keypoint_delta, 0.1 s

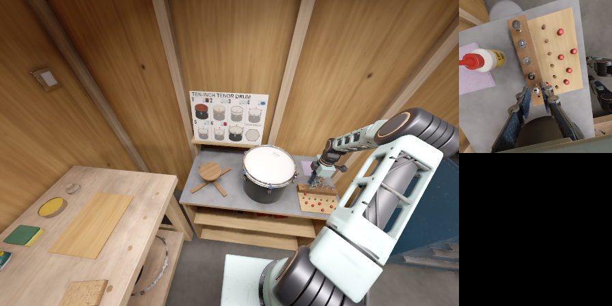R 457 726 478, 0 100 0, -12 0 -99, 25. Base. Camera 809, 0 71 70, 100 0 0

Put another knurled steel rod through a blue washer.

R500500500498500483502500517
